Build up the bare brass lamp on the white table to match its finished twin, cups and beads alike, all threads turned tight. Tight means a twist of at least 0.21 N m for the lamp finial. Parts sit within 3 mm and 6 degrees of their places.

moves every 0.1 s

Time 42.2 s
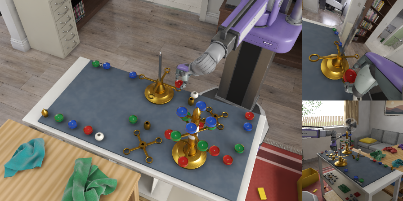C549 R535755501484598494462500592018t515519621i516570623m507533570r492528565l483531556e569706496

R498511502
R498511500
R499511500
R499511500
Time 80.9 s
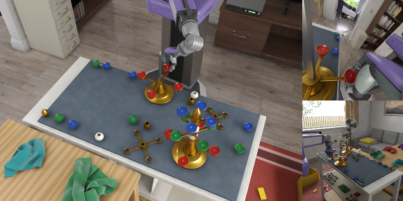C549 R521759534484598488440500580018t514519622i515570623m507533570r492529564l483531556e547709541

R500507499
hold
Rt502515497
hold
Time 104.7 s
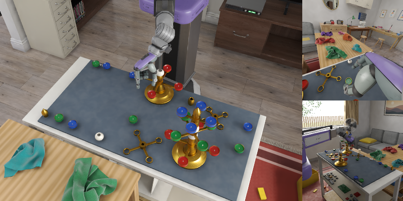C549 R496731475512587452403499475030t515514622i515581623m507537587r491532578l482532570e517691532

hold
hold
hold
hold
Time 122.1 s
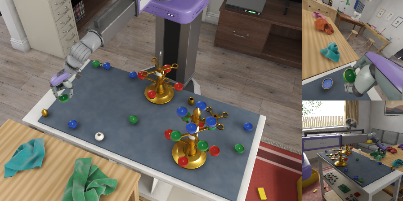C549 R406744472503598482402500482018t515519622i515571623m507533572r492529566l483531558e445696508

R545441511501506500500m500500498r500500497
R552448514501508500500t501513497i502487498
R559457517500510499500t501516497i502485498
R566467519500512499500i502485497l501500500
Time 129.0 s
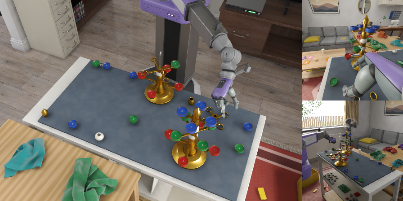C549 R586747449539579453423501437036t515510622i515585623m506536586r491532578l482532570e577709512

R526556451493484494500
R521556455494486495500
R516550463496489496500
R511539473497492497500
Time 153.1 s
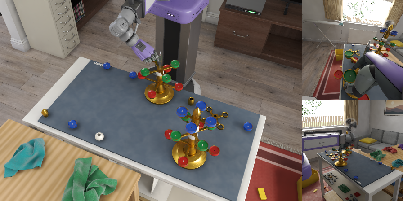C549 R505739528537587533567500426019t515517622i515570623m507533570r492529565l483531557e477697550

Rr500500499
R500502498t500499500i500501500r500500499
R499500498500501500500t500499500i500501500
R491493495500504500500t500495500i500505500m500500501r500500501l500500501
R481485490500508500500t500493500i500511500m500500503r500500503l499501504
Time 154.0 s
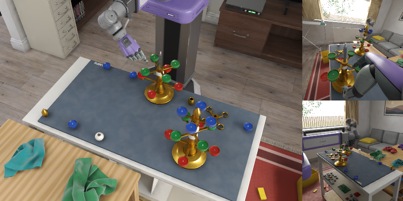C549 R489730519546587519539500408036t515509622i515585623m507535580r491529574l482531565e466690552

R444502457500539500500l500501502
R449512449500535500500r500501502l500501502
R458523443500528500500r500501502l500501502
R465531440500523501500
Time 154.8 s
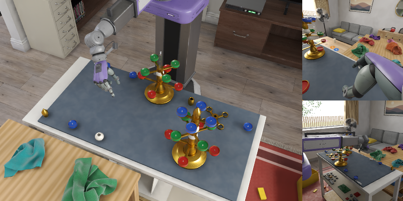C549 R460746478549586488475501403036t515509622i515585623m507536586r491531578l482532570e454703531

R479544439500514501500
R477544441500515501500
R475544444500517501500
R473541449500518501500
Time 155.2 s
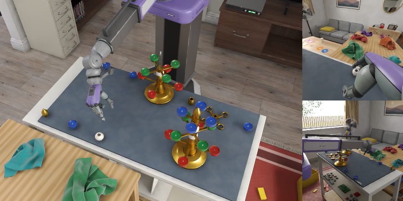C549 R452761456546586479458501409036t515509622i515585623m507536586r491531578l481532570e450717513

R475535459500518501500
R479527469499516501500
R486518481499511501500
R493511490500506501500
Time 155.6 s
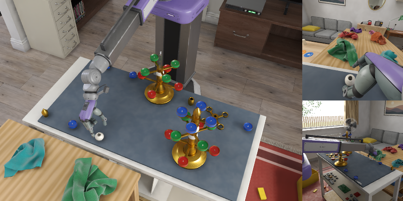C549 R443771444541586470441500419036t515509622i515585623m507536586r491531578l481532570e449726503

hold
R500504498
hold
hold
hold
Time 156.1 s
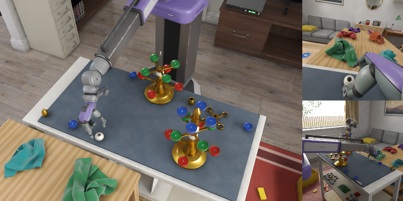C549 R443772443540587470439500420036t515509622i515585623m507536586r491531578l481532570e449726502

R501511499t500503500i500496500
R501521499t500506500i500493500
R500528499t500509500i500490500
R500527499t500509500i500490500
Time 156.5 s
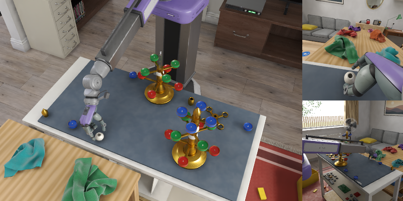C549 R443778443540587470439500420025t516516622i515577623m507536586r491531578l481532570e449731502

R500518499t500507500i500495500
Rt500505500i500496500
Rt500505500i499500500
Rt500495500i500498500l501500500
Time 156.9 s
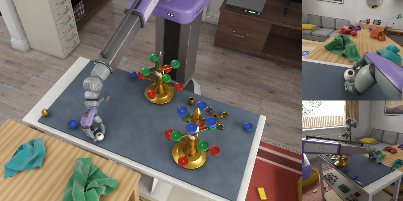C549 R443781443540587470439500420018t515522622i515574623m507536586r491531578l481532570e449735502

Rt500501499i501492499m500500499r500499498l501500499
Rt501507498i502486498m500498496r500499496l502499496
Rt501511497i502486497
Rt501514497i501486498m500498496r500499496l502499496
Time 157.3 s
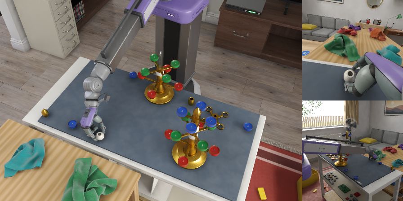C549 R443781443540587470439500420017t515519622i516568622m507534583r491530575l483531566e449735502

Rt501515497m500498496r500499496l502499496
Rm500499496r500499496l501499496
Ri502486497m500499496r500499496l501499496
Ri502485497m500499496r500499496l501500497
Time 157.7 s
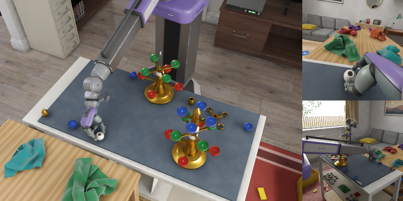C549 R443781443540587470439500420016t515520622i515569623m507533578r491529572l484530562e449735502

Ri502486497m500499496r500499496l500500497
R502495501m500499496r500499496
R504484504500499500500m500500496r500499496l500500498
R509468511500497500500
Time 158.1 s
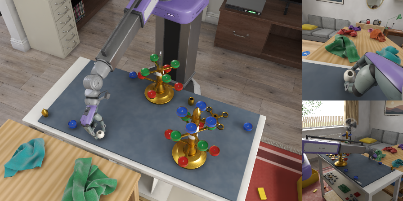C549 R443779444540587470440500420015t515520622i515568623m507532574r492528568l483530558e450732503

R516456519500493500500m500500497r500500497l500501499
R523447527500489500500
R529446533500485500500
R533446537500483499500m500501499r500501497
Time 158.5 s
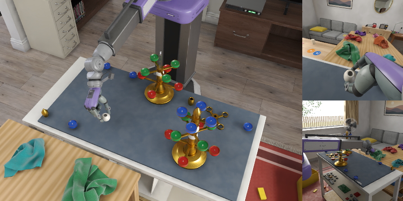C549 R450760454543587474450499414015t515520622i515568623m507532571r492528566l483531557e453716512

R536449540501481499500
R538451541501480499500
R539452542501479500500
R540452542500478499500
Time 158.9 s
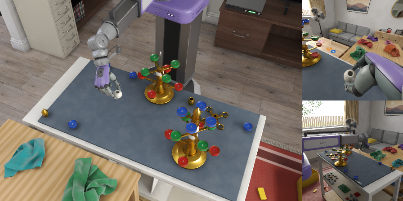C549 R466738472547587487475500403016t515520622i515569623m507533570r492529564l483531556e458699524

R540453541500477499500
R541454540501476499500
R543454539501475499500
R545454538501474499500
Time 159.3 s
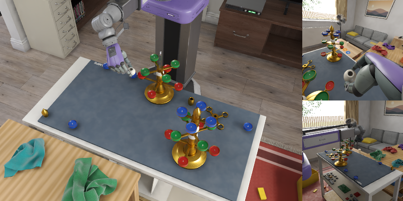C549 R481720489549587502505500400016t515520622i515569623m507533570r492529564l483531556e464684534

R548455537501472499500
R551460535501469499500
R556470533501465499500
R555484530501464499500
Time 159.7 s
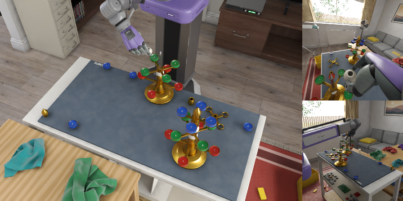C549 R500706503544587521543500410016t515520622i515569623m507533570r492529564l483531556e472671536

R547499524501468499500
R535508516501476498500
R521510508501485499500
R511507502501492499500
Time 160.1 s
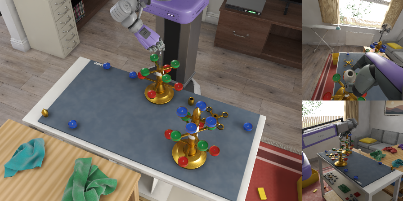C549 R511708510537587533566500424016t515520622i515569623m507533570r492529564l483531556e481672533

hold
hold
hold
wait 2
R501505497499500500500
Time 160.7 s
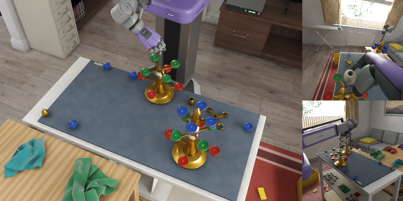C549 R512708510537587534568500426016t515520622i515569623m507533570r492529564l483531556e482672532

R501508496497500501500
R501512496
R501514497
R501516498
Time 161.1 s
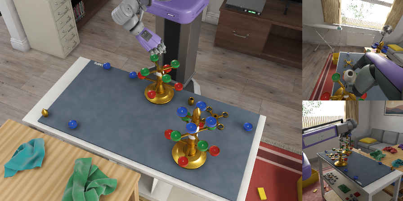C549 R512711510536588532568499426016t515520622i515569623m507533570r492529564l483531556e482675532

R500517499
R500519499
R500521499
R500528498
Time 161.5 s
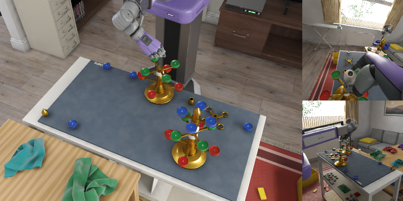C549 R512718510536588532568498426016t515520622i515569623m507533570r492529564l483531556e482680533

R500535498
R500539498
R500537499
R500529499
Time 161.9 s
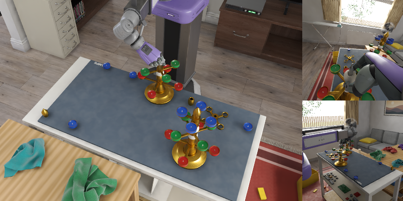C549 R512730510536588532568498426016t515520622i515569623m507533570r492529564l483531556e482690533

R500521499
R500512498
hold
hold
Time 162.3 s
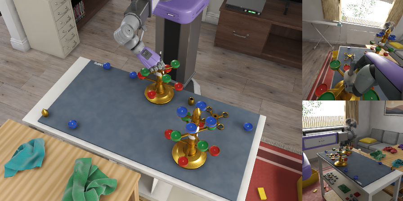C549 R512735510536588532568499426016t516520622i515568623m507533570r492529564l483531556e482695533

Rt499515496
hold
Rt500508499i501493499r500500499
R501502499500501500500t501500500i500499500r500500501l500500501
R501502499500502500500t500499500i500501500r499500500l499500500
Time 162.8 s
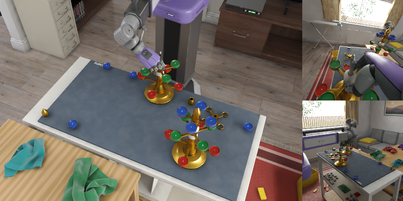C549 R512735510536588531567499426017t516519622i515569623m507533570r492529565l483531557e482694533

Rt500499500r500500499l500500499
R497498495500504500500t500499500i500501500r500500499l501500500
R492491489500510500500t500499500l501500500
R487481480500520500500t500495500i500505500m500500501r500500501l500500501
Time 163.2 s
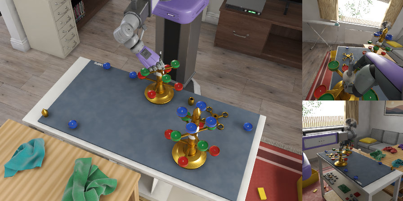C549 R511734508538588529563499422019t516517622i515571623m507533570r492529564l483531556e481693534

R485474471500529500500t500493500i500510500m500502505r500501507l500500506
R489474463501537500500t499494500i500510500m499501510r500501506l500499508
R497477457500541499500t499498500i500507500m499502512l500500506
R510486453500544499500m499502510r500501503l500500506
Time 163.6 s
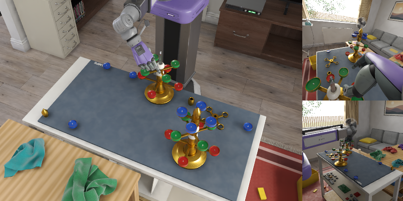C549 R507724495547587512525500403031t515511622i515581623m506534580r492530571l482530563e483685536

R523496451500545500500m500501505r499501503l500502507
R536507451500545500500m500501503r499501503
R547516452500543501500m500501502r499501503
R555523457499542500500m500501502r500501503
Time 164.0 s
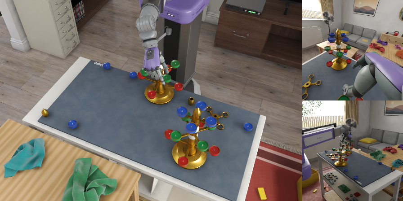C549 R518725477546587486469501405032t515512622i515583623m506536585r491531576l482532569e505685534

R561527465499543500500r500500502l500501502
R563529477499544500500
R563531490499545501500
R560533507499545501500l501500501
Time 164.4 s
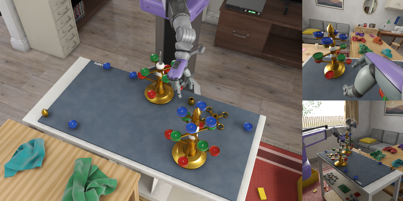C549 R540734468532587464424501435032t515512622i515583623m506536586r491531578l481532570e540694528

R557534523499545501500
R549536535499545501500
R537538539500545500500
R522542538500545500500
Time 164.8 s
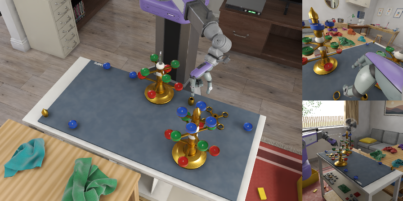C549 R557746478507586450401500487032t515512622i515583623m506536586r491531578l482532571e572704530

R509545536501545500500
R497544532502543500500
R489542526502539500500
R485535519502532500500
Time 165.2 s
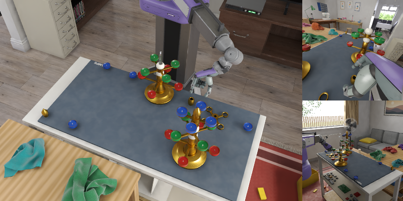C549 R556761491480586453409501540032t515512622i515583623m506536586r491531578l482532571e583718525

R486527513502523500500
R490517508501515500500
R495510504501508500500
R498506501
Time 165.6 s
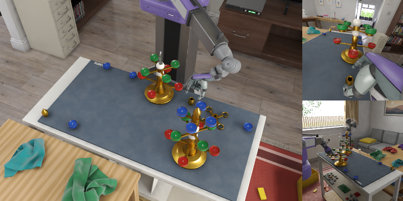C549 R552768495470586459420500560032t515512622i515583623m506536586r491531578l482532571e581724521

hold
hold
hold
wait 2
R500512499t500503500i500496500
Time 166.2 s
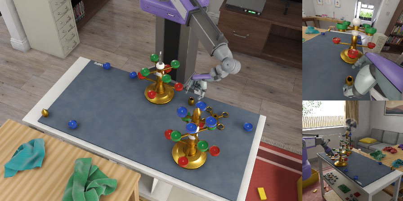C549 R551769495469586460421500561032t515512622i515583623m506536586r491531578l482532571e581724520

R500523499t500507500i500493500
R500531499t500510500i500490500
R501530498t500509500i500489500
R501521499t500506500
